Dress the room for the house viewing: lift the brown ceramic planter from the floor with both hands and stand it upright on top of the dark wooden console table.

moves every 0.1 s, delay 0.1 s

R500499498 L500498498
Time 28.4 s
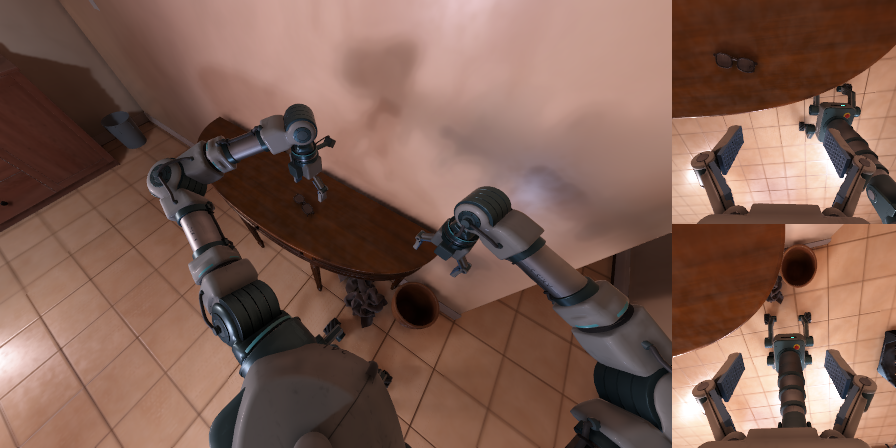C558 R560636305500600501571500430096e601593236 L477634360499600500571501430096e404601337 E544558

E491501
E467502
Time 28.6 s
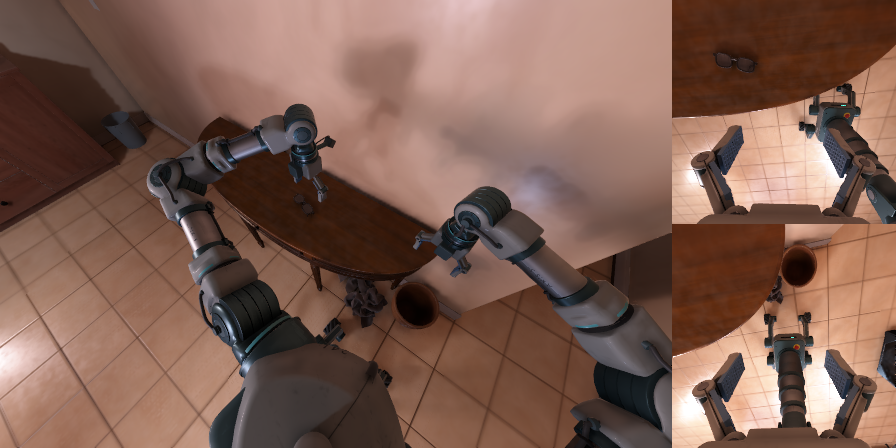C558 R560637305500600501571500430096e601593237 L477634360499600500571501430096e403601337 E544558

R500498499 E434505
E401507
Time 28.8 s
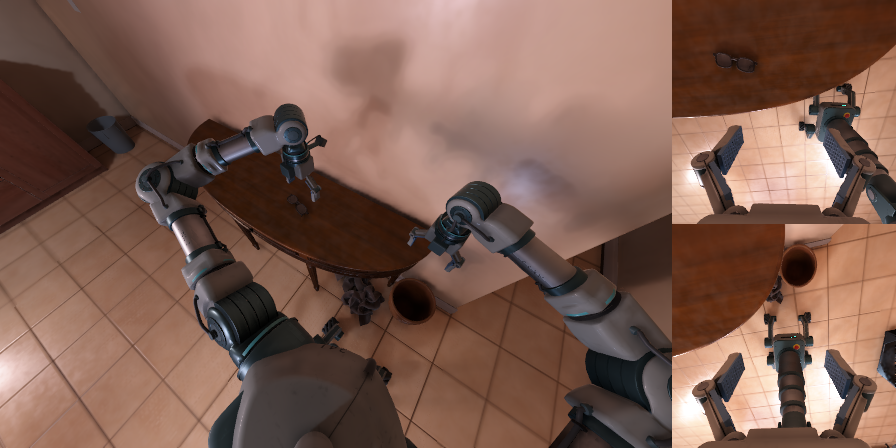C559 R555636310500600500576500435096e601593244 L468634358499600500576501435096e396601330 E540558

E377509
E365510
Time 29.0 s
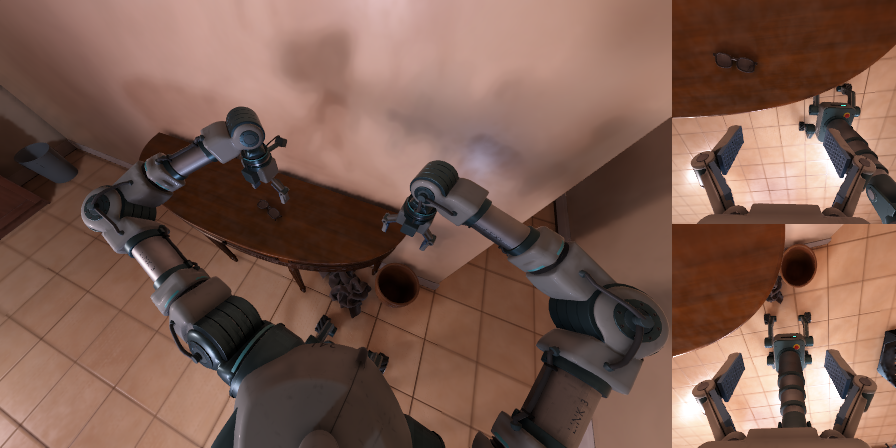C560 R536636321500600500588500453096e595592267 L441634349499600500588501453096e377600306 E527559

E369509
E387508
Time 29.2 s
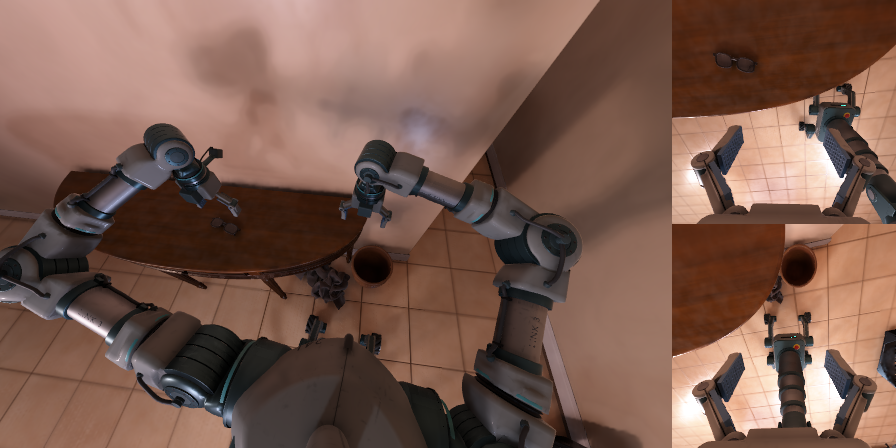C561 R508636329500600500598500481096e581592295 L409633328499600500598501481096e360600269 E510561

E419506
hold
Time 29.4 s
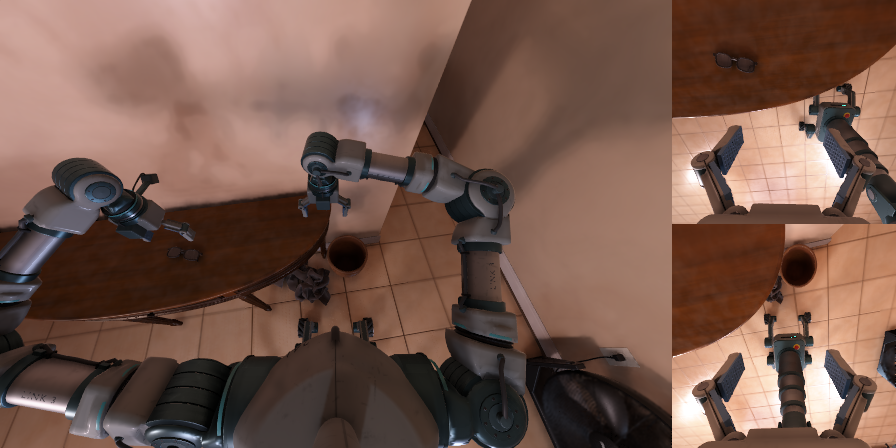C562 R484635329500600500600500506096e563592314 L388633304499600499600501506096e356600235 E496562

hold
hold
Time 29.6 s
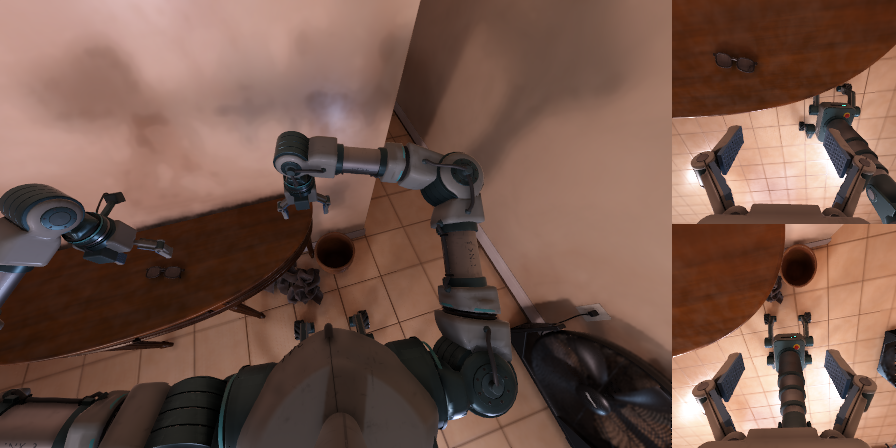C562 R475635328500600500599500515096e555591320 L382633294499600499599501515096e356599221 E491562

hold
hold
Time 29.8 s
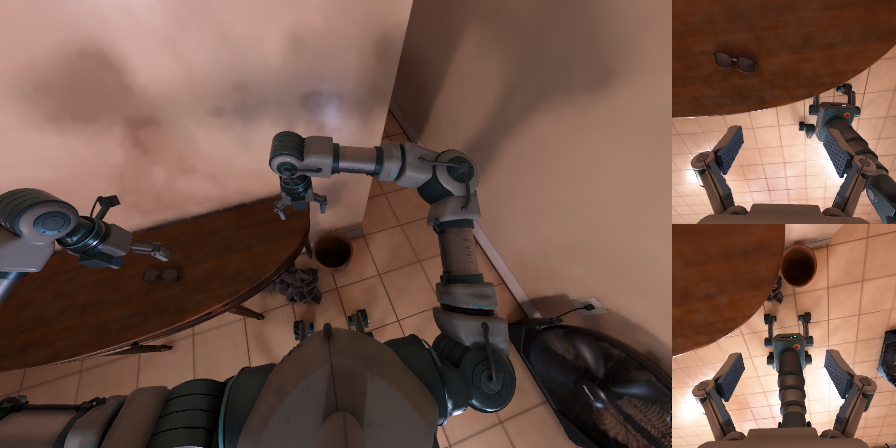C562 R474635328500600500599500517096e554591321 L381633292499600499599501517096e356599220 E490562

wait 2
B500499501
B500494505
B500485512
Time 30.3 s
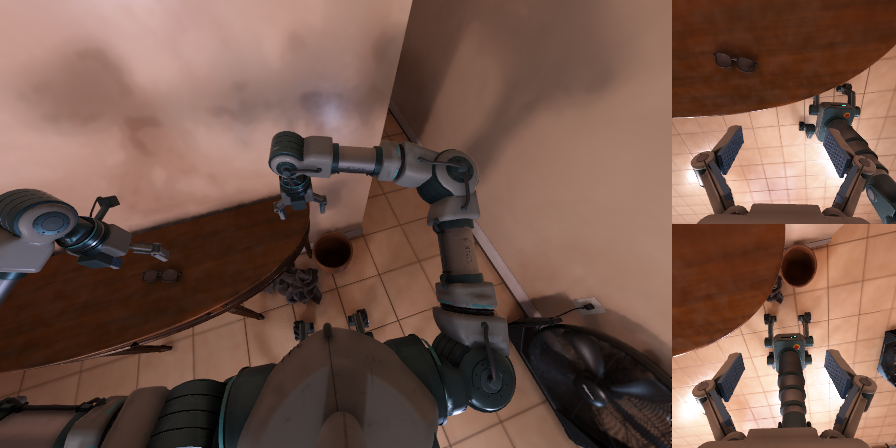C562 R474635328500600500599500517096e554591321 L381633292499600499599501517096e356599220 E490562

B500475519
L506496500 B501467526
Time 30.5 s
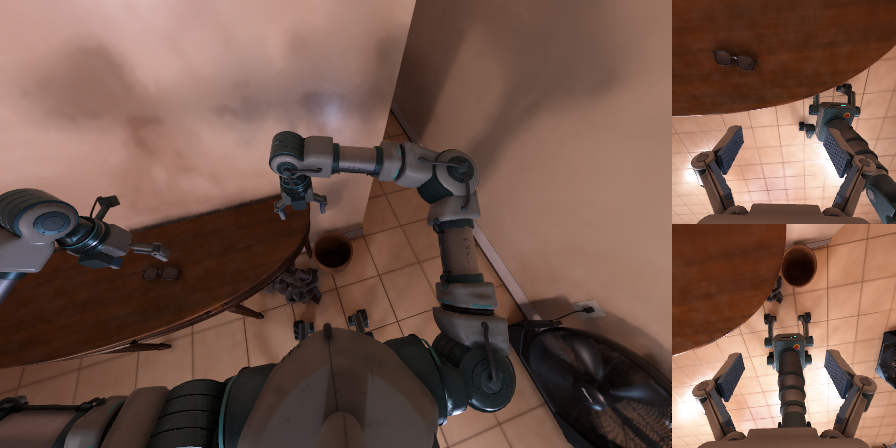C562 R475635328500600500599500517096e556591321 L382633293500600499599500517096e358599220 E490562

B501459532
B502452538
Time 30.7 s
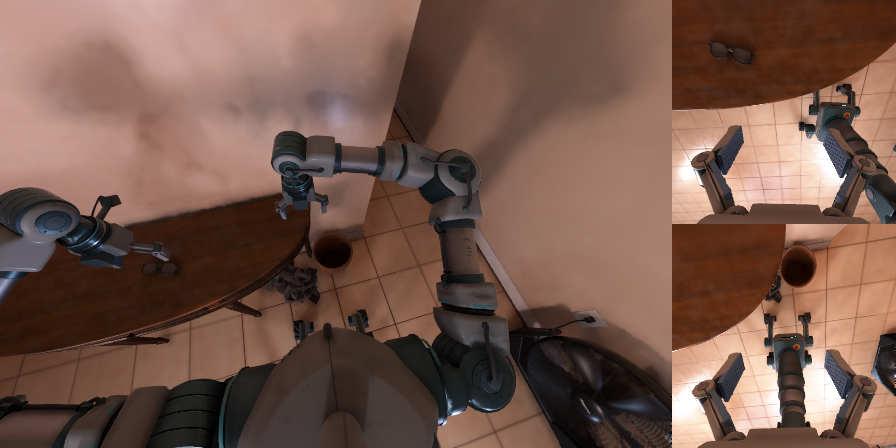C562 R476635328500600500599500516096e558592321 L383633293500600499599500517096e359599221 E490562

R503499499 B502446543
B502442547
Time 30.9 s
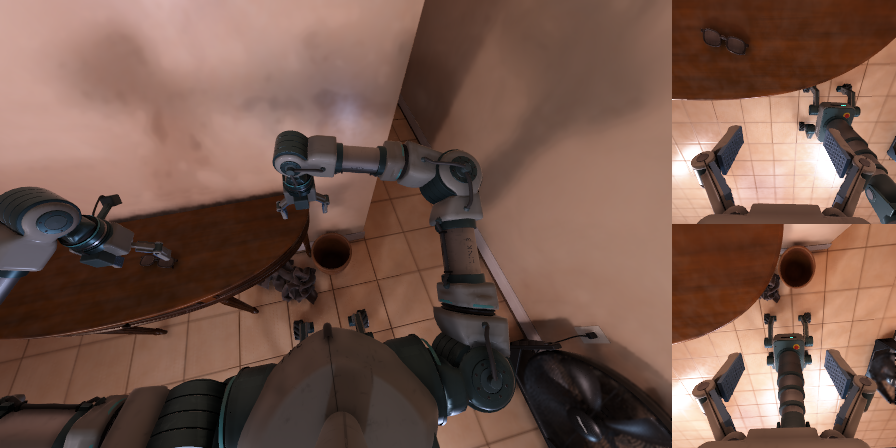C562 R476635328500600500599500516096e558592321 L383633293499600499599501517096e359598221 E490562

B503438551
B504434554
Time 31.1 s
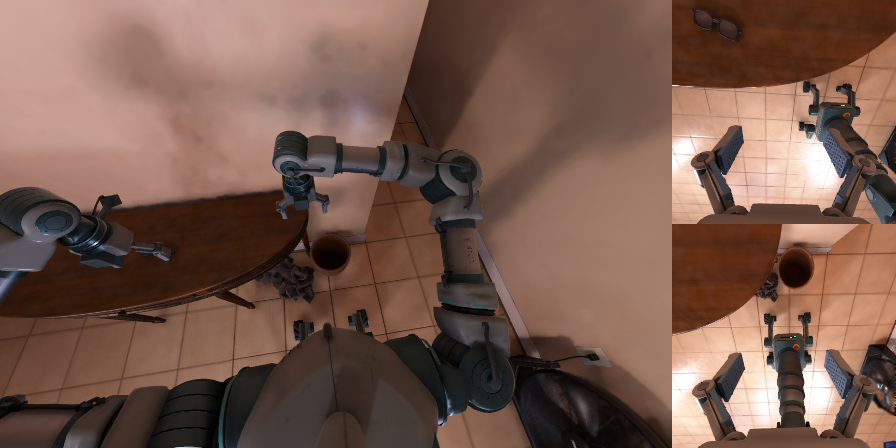C562 R476635328500600500599500516096e557592321 L383633293499600499599501516096e358598220 E490562

B504431556
B503430556
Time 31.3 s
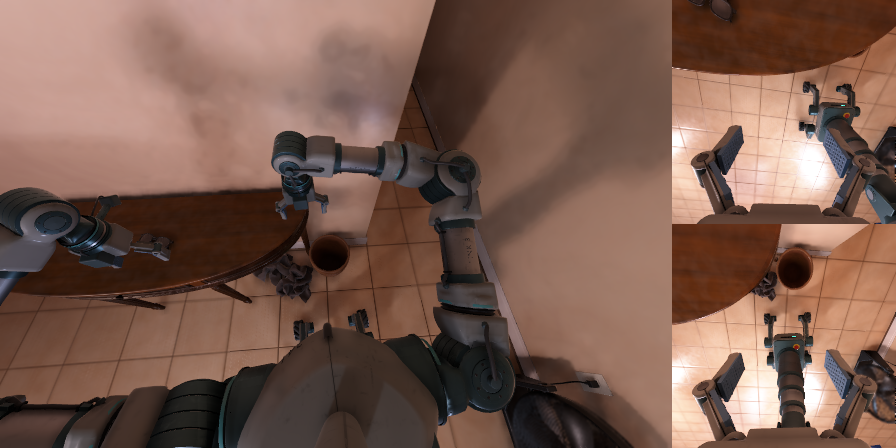C562 R475635328500600500599500517096e556592321 L383633293499600499599501517096e358599221 E490562

B503430556
B504431556
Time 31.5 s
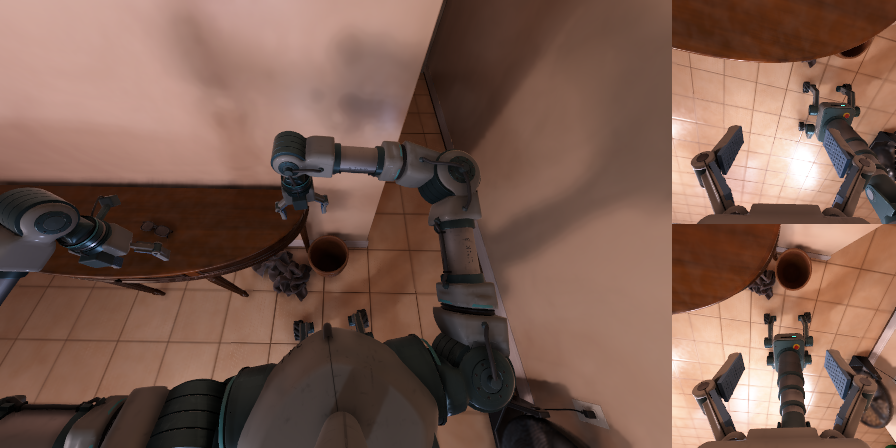C562 R475635328500600500599500517096e555592321 L382633293499600499599501517096e357599220 E490562

B504433554
B503436551
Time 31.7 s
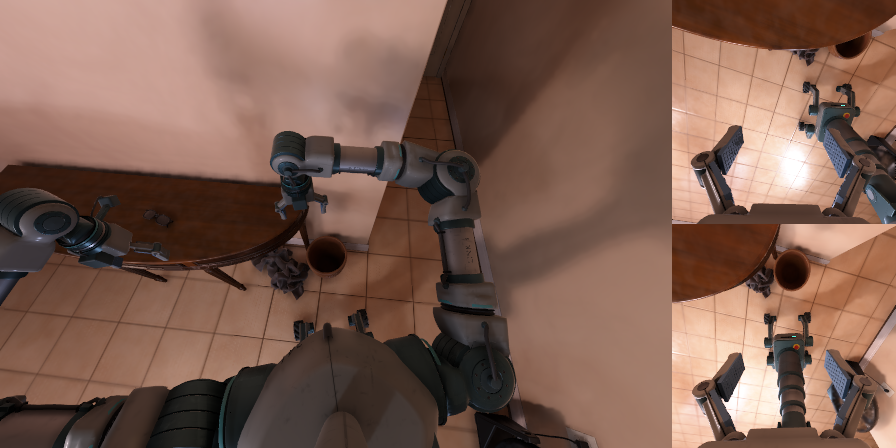C562 R474635328499600500599500517096e554592321 L382632293499600500599501517096e356599220 E490562

B502441547
B502447543
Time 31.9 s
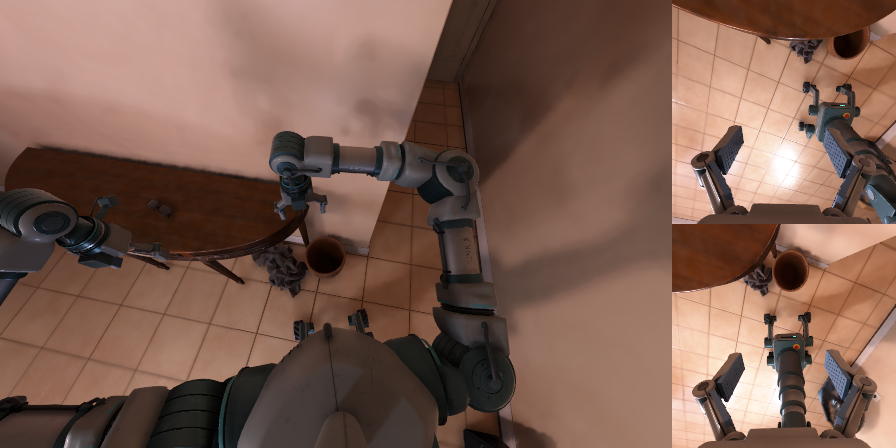C562 R474635328500600500599500517096e553592321 L381633293499600499599501517096e356599220 E490562

B502454538
B501461532
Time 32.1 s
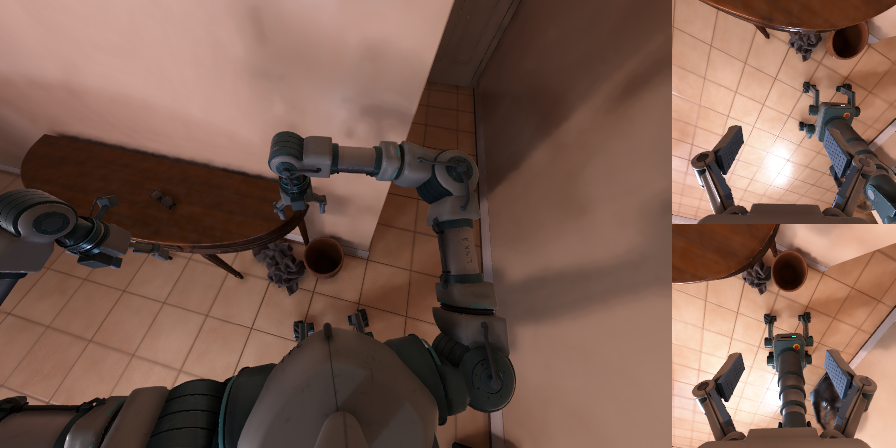C562 R473635328499600500599501517096e552591321 L380632293499600499599501517096e354600219 E490562

B501469525
B501477518
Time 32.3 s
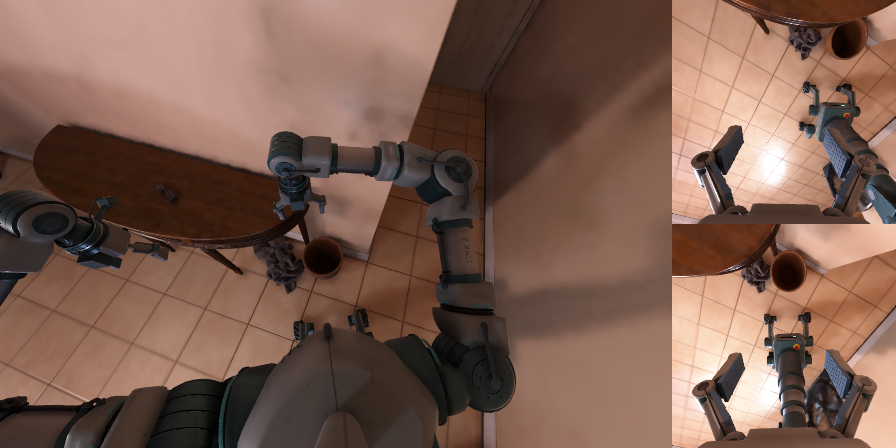C562 R473635327499600500599501517096e551591320 L380632292499600499599501517096e354600219 E490562

B500486511
hold
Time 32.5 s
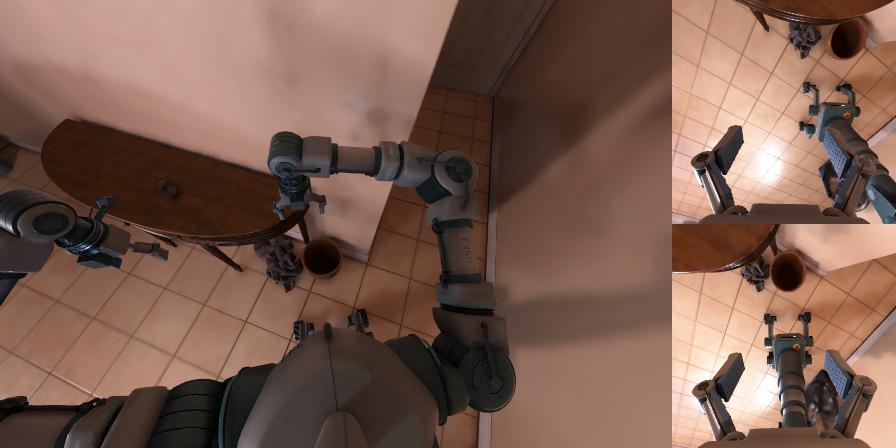C562 R473635327499600500599501517096e551591320 L380632292499600499599501517096e354600219 E490562

hold
hold
